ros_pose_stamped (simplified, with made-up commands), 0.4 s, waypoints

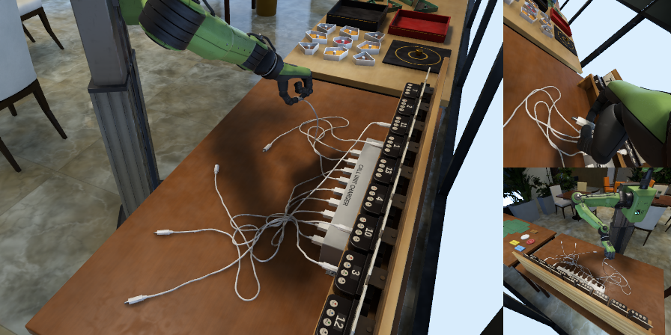R 424 -295 972, 30 -15 -94, 88 43 21, 0, tips 19 36 106, 19 56 107, 6 45 63, -10 43 55. Base. Camera 166 -1197 1536, 10 75 -65, 99 -13 1
pose: {position: {x: 0.4239, y: -0.2955, z: 0.9722}, orientation: {x: 0.533, y: 0.829, z: 0.019, w: 0.171}}
gripper: {position: 0.0000}
thumb: {thumb_x: 0.0191, thumb_y: 0.0356, thumb_z: 0.1058}
index: {index_x: 0.0187, index_y: 0.0555, index_z: 0.1074}
middle: {middle_x: 0.0063, middle_y: 0.0453, middle_z: 0.0629}
ring: {ring_x: -0.0100, ring_y: 0.0430, ring_z: 0.0553}
base: {forward: 0.0000, left: 0.0000, turn_left: 0.000}

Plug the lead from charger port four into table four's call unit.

pose: {position: {x: 0.4254, y: -0.3530, z: 0.9663}, orientation: {x: 0.706, y: 0.683, z: 0.030, w: 0.184}}
thumb: {thumb_x: 0.0210, thumb_y: 0.0526, thumb_z: 0.0966}
index: {index_x: 0.0230, index_y: 0.0386, index_z: 0.0955}
middle: {middle_x: 0.0063, middle_y: 0.0445, middle_z: 0.0638}
ring: {ring_x: -0.0100, ring_y: 0.0426, ring_z: 0.0556}
base: {forward: 0.0001, left: 0.0000, turn_left: 0.000}
